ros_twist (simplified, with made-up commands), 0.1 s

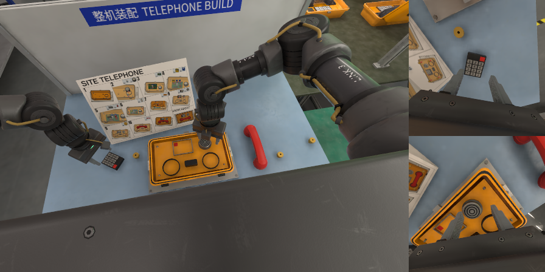R 412 -79 917, 0 0 -100, -48 -88 0, 62. L 419 346 900, 0 0 -100, -83 55 0, 58. Base. Camera 112 -9 1558, 44 -8 -89, -17 -99 0

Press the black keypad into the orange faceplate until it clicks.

right_twist: {linear: {x: -0.012, y: -0.256, z: 0.022}, angular: {x: -0.01, y: -0.01, z: 0.37}}
right_gripper: {position: 0.062}
left_twist: {linear: {x: 0.004, y: 0.006, z: -0.125}, angular: {x: 0.00, y: 0.00, z: 0.00}}
left_gripper: {position: 0.074}
cmd_vel: {linear: {x: 0.000, y: 0.000}, angular: {z: 0.00}}
